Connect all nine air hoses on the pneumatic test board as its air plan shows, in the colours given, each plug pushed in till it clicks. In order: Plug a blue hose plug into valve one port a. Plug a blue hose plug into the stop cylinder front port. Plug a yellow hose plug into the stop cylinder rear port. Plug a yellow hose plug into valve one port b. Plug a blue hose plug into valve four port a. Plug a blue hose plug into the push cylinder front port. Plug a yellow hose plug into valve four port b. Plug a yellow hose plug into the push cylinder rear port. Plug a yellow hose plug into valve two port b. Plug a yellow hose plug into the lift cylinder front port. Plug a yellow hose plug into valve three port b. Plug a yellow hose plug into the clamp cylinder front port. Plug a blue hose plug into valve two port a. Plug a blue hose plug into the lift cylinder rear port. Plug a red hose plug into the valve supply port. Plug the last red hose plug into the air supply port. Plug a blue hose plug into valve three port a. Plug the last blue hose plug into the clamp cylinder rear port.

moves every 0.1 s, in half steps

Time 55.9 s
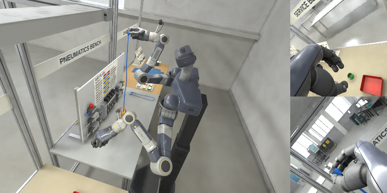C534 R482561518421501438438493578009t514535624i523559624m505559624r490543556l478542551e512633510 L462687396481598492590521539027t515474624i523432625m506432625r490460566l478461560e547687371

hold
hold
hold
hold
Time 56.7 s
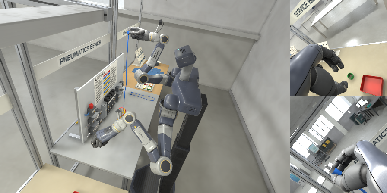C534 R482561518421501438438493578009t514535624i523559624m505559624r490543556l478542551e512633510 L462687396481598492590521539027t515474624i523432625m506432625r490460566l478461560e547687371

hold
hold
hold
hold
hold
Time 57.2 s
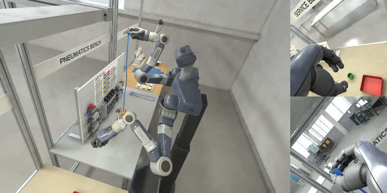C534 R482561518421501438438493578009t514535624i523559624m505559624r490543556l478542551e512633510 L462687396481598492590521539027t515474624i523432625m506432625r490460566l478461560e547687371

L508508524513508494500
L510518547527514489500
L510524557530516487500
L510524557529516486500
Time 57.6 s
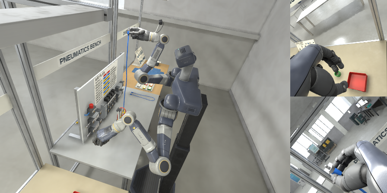C534 R482561518421501438438493578009t514535624i523559624m505559624r490543556l478542551e512633510 L463691404488599508594509534027t515474624i523432625m506432625r490460566l478461560e546690374

L510524557530516484500e489514512
L511524560530516484500e488512511
L510524557530512484500
L510524557528512483500
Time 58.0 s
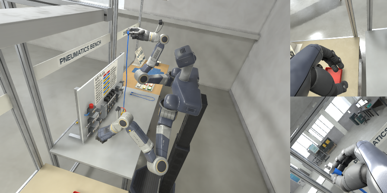C534 R482561518421501438438493578009t514535624i523559624m505559624r490543556l478542551e512633510 L465696418502595531597490523027t515474624i523432625m506432625r490460566l478461560e543694377

L510524557527510482500
R505498503 L508524556525508481500
L508524556525508481500
L510524554525508481500
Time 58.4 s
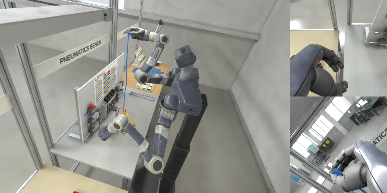C534 R482561518421501438438493578009t514535624i523559624m505559624r490543556l478542551e512633510 L467702430518586548595473513027t515474624i523432625m506432625r490460566l478461560e540698381

L510524554523506479500e488514518
L510524554523504479500e489512517
L510524554520504480500
L510526554519504479500
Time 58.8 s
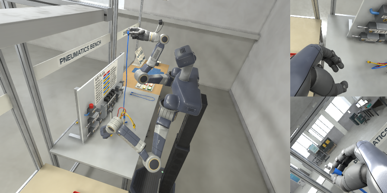C534 R482561518421501438438493578009t514535624i523559624m505559624r490543556l478542551e512633510 L469707443533572561590456503027t515474624i523432625m506432625r490460566l478461560e537702385

L510524554519502479500
L508524556519502479500
L510524554517502478500
L510524554515500477500
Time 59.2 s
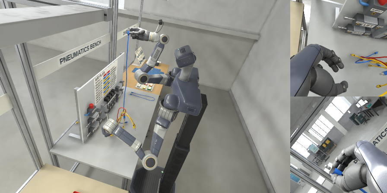C534 R482561518421501438438493578009t514535624i523559624m505559624r490543556l478542551e512633510 L471712453544558568582444495027t515474624i523432625m506432625r490460566l478461560e534705391

L511524553513498477500e488510518
L512524554512498479500e491508518
L511524553512498479500
L511524553510498478500
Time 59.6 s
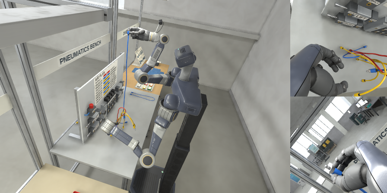C534 R482561518421501438438493578009t514535624i523559624m505559624r490543556l478542551e512633510 L473717465552542574572431489027t515474624i523432625m506432625r490460566l478461560e532708396

L511524553510496478500
L511524553508496477500
L511524553507496478500
L511522553505496477500
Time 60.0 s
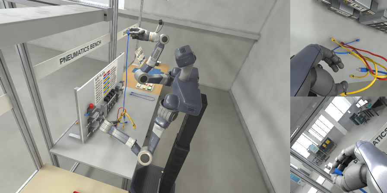C534 R482561518421501438438493578009t514535624i523559624m505559624r490543556l478542551e512633510 L475722478557526578557419485027t515474624i523432625m506432625r490460566l478461560e530710401

L511522553505494477500
L512522551503494478500e486504517
L512522551502494479500e485502516
Rt502524491 L511520548501494481500e486502517
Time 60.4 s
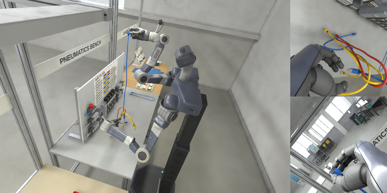C534 R482561518421501438438493578009t514535624i523559624m505559624r490543556l478542551e512633510 L477727489557513581543411485027t515474624i523432625m506432625r490460566l478461560e527711406

L509512530501496488500
L505504511
hold
L503498499500500500500
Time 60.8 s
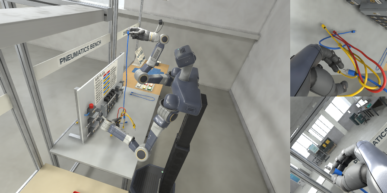C534 R482561519421501438438493578009t513534624i523558624m505559624r490543556l478542551e512633510 L478729493557510582538409485027t515474624i523432625m506432625r490460566l478461560e527712407

hold
hold
hold
Rt504525490
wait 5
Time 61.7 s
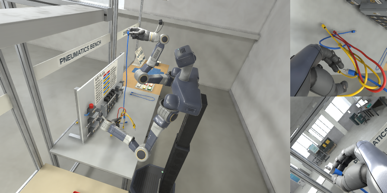C534 R482561518421501438438493578009t513534624i523558624m505559624r490543556l478542551e512633510 L478729493557510582538409485027t515474624i523432625m506432625r490460566l478461560e526712407

hold
hold
hold
hold
Rt505525490i499490496
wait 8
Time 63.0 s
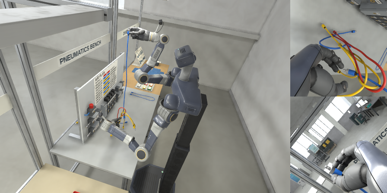C534 R482561518421501438438493578009t513534624i523559624m505559624r490543556l478542551e512633510 L478729493557510582538409485027t515474624i523432625m506432625r490460566l478461560e526712407

hold
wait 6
Rt506525490i498489496
hold
hold
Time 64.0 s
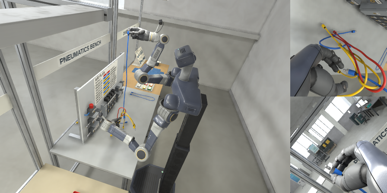C534 R482561518421501438438493578009t514534624i523559624m505558624r490543556l478542551e512633510 L478729493557510582538409485027t515474624i523432625m506432625r490460566l478461560e526712407

hold
hold
hold
hold
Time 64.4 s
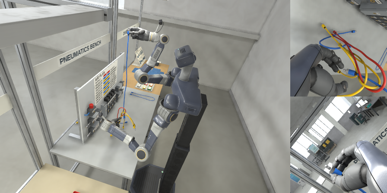C534 R482561518421501438438493578009t515534624i523559624m505558624r490543556l478542551e512633510 L478729493557510582538409485027t515474624i523432625m506432625r490460566l478461560e526712407

hold
hold
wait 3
Rt503525490
L504496501501500503500t500506500i500493500m500494500
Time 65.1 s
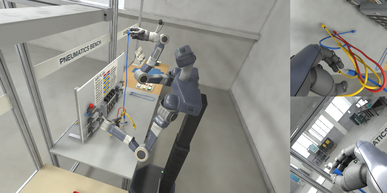C534 R482561518421501438438493578009t515534624i523559624m505558624r490543556l478542551e512633510 L478729493557510582538409485027t515474624i523432625m506432625r490460566l478461560e526712407

L507486500501496510500
L511478498499494516500
L514474497498494518500
L516474498498494518500
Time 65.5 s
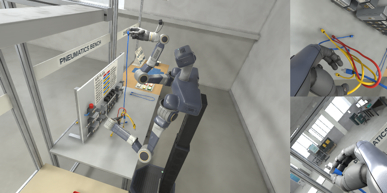C534 R482561518421501438438493578009t515534624i523559624m505558624r490543556l478542551e512633510 L479724493552517584549414487039t515480624i523426625m506426625r490460566l478461560e531713407

L516474498498494518500
L513474499495492518500
L513476499495492518500
L514476497492494519500
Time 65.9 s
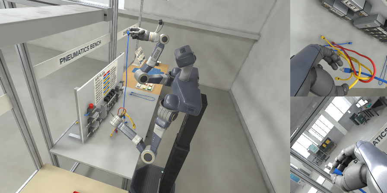C534 R482561518421501438438493578009t515534624i523559624m505558624r490543556l478542551e512633510 L481720492545525586559420493040t515480624i523425625m506426625r490460566l478461560e537716408

L514474497492492519500e512502496
L514474500491492518500e509502497
L514476500491492518500e509502501
L515478503489492517500
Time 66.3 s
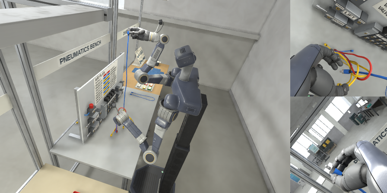C534 R482561518421501438438493578009t515534624i523559624m505558624r490543556l478542551e512633510 L483715491534538586571430503040t515480624i523425625m506426625r490460566l478461560e540716408

L513484509487490516500
L513488513487490516500
L513492516486490517500
L512494518485490516500
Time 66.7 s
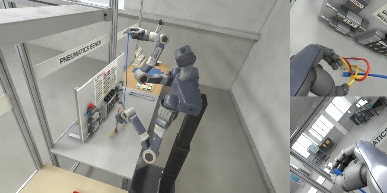C534 R482561518421501438438493578009t515534624i523559624m505558624r490543556l478542551e512633510 L485713494522551584579440516040t515480624i523425625m506426625r490460566l478461560e540717409

L511496519483488515500
L511496519483488515500
L511496519482488512500
Rt502525490m501490496 L512496522481488511500
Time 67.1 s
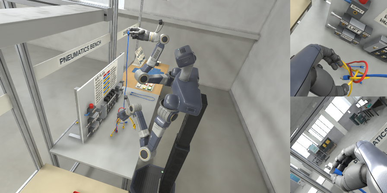C534 R482561518421501438438493578009t515534624i523559624m505558624r490543556l478542551e512633510 L486713498509563577582452530040t515480624i523425625m506426625r490460566l478461560e534716411

L512496522480486513500
L510496521480486513500
L512496522479486510500
L510496521480486508500
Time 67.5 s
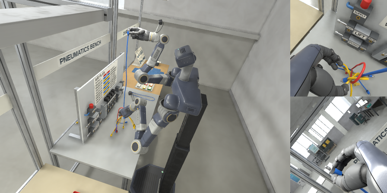C534 R482561518421501438439493579009t514535624i523559624m507559625r490543556l478542551e512633510 L487713501496573568582463544040t515480624i523425625m506426625r490460566l478461560e521712418

L507496512e462482525
hold
L503500499500500500500
hold
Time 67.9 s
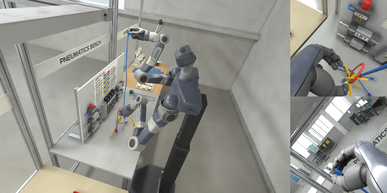C534 R482561519421501438438493578009t513535624i523558624m507559625r490543556l478542551e512633510 L487712503492576564581467549040t515480624i523425625m506426625r490460566l478461560e516710421

Rt505525490
hold
hold
L504500501
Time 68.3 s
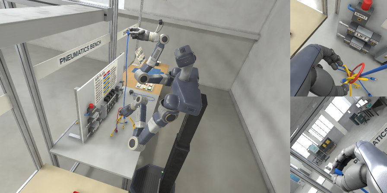C534 R482561518421501438438493578009t513535624i523558624m508559625r490543556l478542551e512633510 L487712503492576564581467549040t515480624i523425625m506426625r490460566l478461560e516710421

hold
L503500499
hold
Rt506525490m498488494
hold
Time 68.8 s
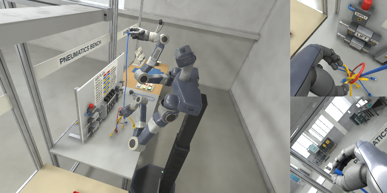C534 R482561518421501438438493578009t513535624i523559624m507559625r490543556l478542551e512633510 L487713503492576564581467549040t515480624i523425625m506426625r490460566l478461560e516710421

hold
hold
hold
L504512512
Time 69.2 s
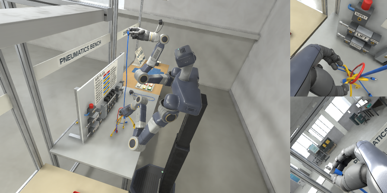C534 R482561519421501438438493578009t514534624i523559624m506559625r490543556l478542551e512633510 L487713503492576564581467549040t515480624i523425625m506426625r490460566l478461560e516710421

L504524522
L504530527
L502528526
L502528523
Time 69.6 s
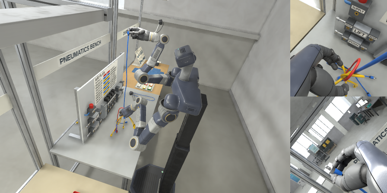C534 R482561519421501438438493578009t514534624i523559624m506559625r490543556l478542551e512633510 L487719509492576564581467549040t515480624i523425625m506426625r490460566l478461560e518712423

L504524519
L504514512
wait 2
L503498499
hold
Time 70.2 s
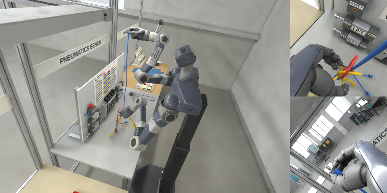C534 R482561519421501438438493578009t515534624i523559624m506559625r490543556l478542551e512633510 L488722511492576564581467549040t515480624i523425625m506426625r490460566l478461560e518712424

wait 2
Lt500495500i500504500m500504500
hold
Lm500504500
Lt500497500i500504500m500504500
Lt500497500m500504500
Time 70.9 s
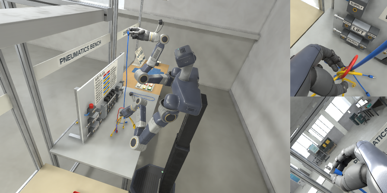C534 R482561519421501438438493578009t515534624i523559624m506558625r490543556l478542551e512633510 L488722511492576564581467549029t515475624i523431625m506431625r490460566l478461560e518712424

Li500503500m500504500
Lt500497500i500503500m500504500
Lt500497500i500503500m500504500
Lt500497500i500504500m500504500
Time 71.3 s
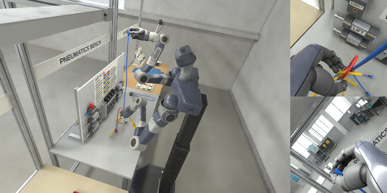C534 R482561519421501438438493578009t515534624i523559624m506558625r490543556l478542551e512633510 L488722511492576564581467549021t515472624i523434625m506436625r490460566l478461560e518712424

Lt500497500m500505500
Lt500497500i500504500m500505500
Ri498490496 Lt500496500i500504500m500505499
Lm500506499
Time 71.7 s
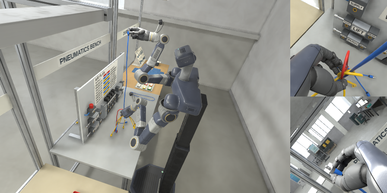C534 R482561519421501438438493578009t515534624i523559624m506558625r490543556l478542551e512633510 L488722511492576564581467549015t516470624i523439625m506439626r490460566l478461560e518712424

Lt499496500i500504500m500506499
Lt499495500i500504500m500506499
Lt500494500i500504500m500507499
Lt500493499i500504500m500508498
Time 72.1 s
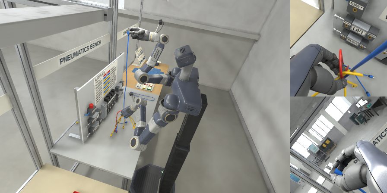C534 R482561519421501438438493578009t515535624i523559624m506558625r490543556l478542551e512633510 L488722511492576564581467549011t515468625i523444625m506440627r490460566l478461560e518712424

Lt500498499i500504500m500503498
Li500504500
Li500505500
Li500505500
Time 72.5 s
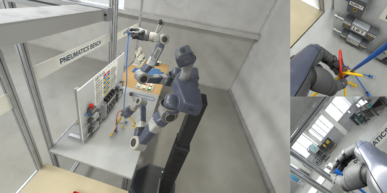C534 R482561519421501438438493578009t515535624i523559624m506558625r490543556l478542551e512633510 L488722511492576564581467549010t516469625i524448626m507440627r490460566l478461560e518712424

Li500505499
Lt500495499i500502499m500504498
Lt500487497i498505498m499508497r500500498l501500498
Lt500497499i499504499m500507499r500501500l501500500
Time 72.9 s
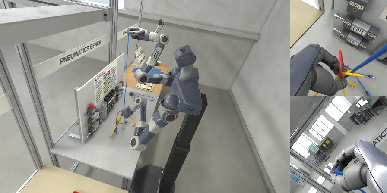C534 R482561519421501438438493578009t515535624i523559624m506558625r490543556l478542551e512633510 L488722511492576564581467549009t515469625i524449626m506441626r490460565l479461559e518712424

Lt500497499i499504499m500503499r500501500
Lt501486497i498506498m499507497r500500499l500500499
Lt500496499i500503499m499505498r500499500l499500500
Li500501500m500507499l500500501
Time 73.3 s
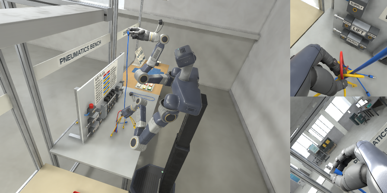C534 R482561519421501438438493578009t515535624i523559624m506558625r490543556l478542551e512633510 L488722511492576564581467549009t515470625i523451625m506442626r490460565l479461559e518712424

Lt501489497i499504498m500506497l501500500
Lt502478494i497508497m499509495r500500498l501499498
Lt503469489i496512494m499512492r500500497l501500497
Lt503470489i496513495m499514493
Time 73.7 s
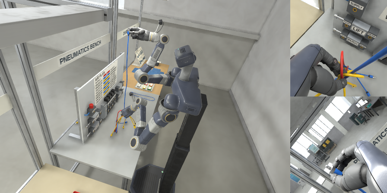C534 R482561519421501438438493578009t515535624i523559624m506558625r490543556l478542551e512633510 L488722511492576564581467549005t515468625i524452625m506444626r490459564l479460558e518712424

Rt502525490i499490497 Lm499513493r500500497l500500497
Lm498513493r500500497
Lt503472489m498514493l500500498
Lr500500497l500499498
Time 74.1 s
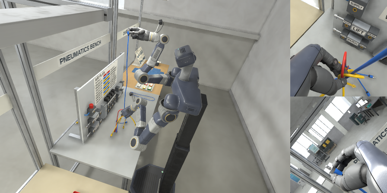C534 R482561519421501438438493578009t515535624i523559625m506559625r490543556l478542551e512633510 L488722511492576564581467549003t515467624i526454624m506444625r490460561l479460555e518712424

Ll500499498
Lr500499497l500499498
Ll500499498
Ll500499498
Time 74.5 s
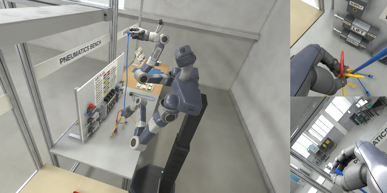C534 R482561519421501438438493578009t515535624i523559625m506559625r490543556l478542551e512633510 L488722511493576564581467549002t515467625i526454624m506445625r490459557l478459552e518712424

Lr499499498
hold
Lr499499499
Lr500499499
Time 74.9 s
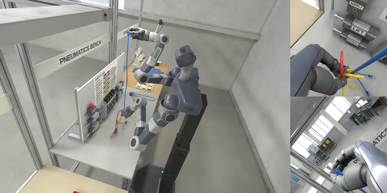C534 R482561519421501438438493578009t515535624i523559625m506559625r490543556l478542551e512633510 L488722511492576564581467549002t515467625i526454624m506445625r490458556l478458551e518712424

hold
hold
Lr500499500
hold
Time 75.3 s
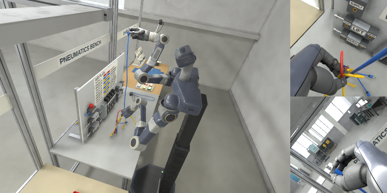C534 R482561519421501438438493578009t515535624i523559625m506559625r490543556l478542551e512633510 L488722511492576564581467549002t515467625i526454624m506445625r490457556l478459551e518712424

hold
hold
hold
hold
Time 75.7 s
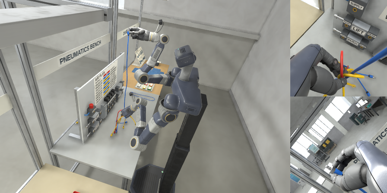C534 R482561519421501438438493578009t515535624i523559625m506559625r490543556l478542551e512633510 L488722511492576564581467549002t515467625i526454624m506445625r490457556l478458551e518712424

hold
hold
hold
hold
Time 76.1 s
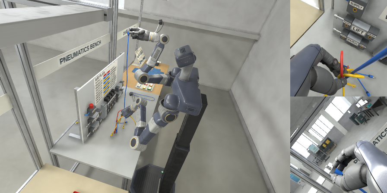C534 R482561519421501438438493578009t515535624i523559625m506559625r490543556l478542551e512633510 L488722511492576564581467549002t515467625i526454624m506445625r490457556l478458551e518712424

hold
hold
hold
L508502484503500502500e515504481
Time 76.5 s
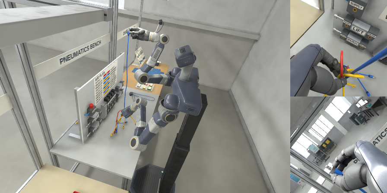C534 R482561519421501438438493578009t515535624i523559625m506559625r490543556l478542551e512633510 L488722510492576564581467548002t515467625i526454624m506445625r490457556l478458551e518712424

L515506469506500502500e538512461
L517508463508500503500e554516454
L517508463508500503500e554512454
L514510464508500503500e544502448
